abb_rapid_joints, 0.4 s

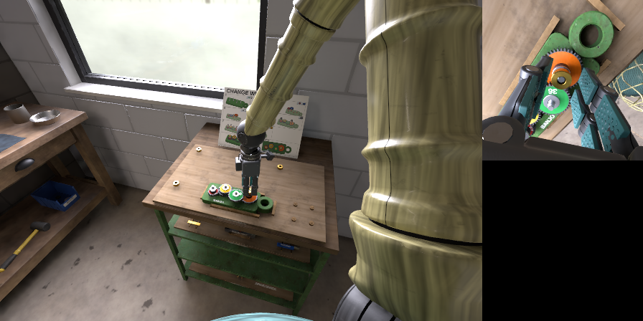R joints 148 19 -3 126 143 24 137, 578 -333 101, 0 0 -100, -90 43 0, 35. Torso joints 676. Base. Head -29 40. Camera 125 -42 675, 67 -38 -64, -49 -87 0
MoveAbsJ [147.7,19.1,-3.1,125.9,142.9,24.1,136.8], vmax, fine, tool0;
g_MoveTo 35.3;
Set_torso [676.5];
Set_base [0.0,0.0,0.0];
Set_head [-29.4,39.8];

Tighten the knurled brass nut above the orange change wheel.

MoveAbsJ [147.6,28.8,2.7,125.8,124.8,31.7,104.7], vmax, fine, tool0;
Set_head [-29.3,39.8];
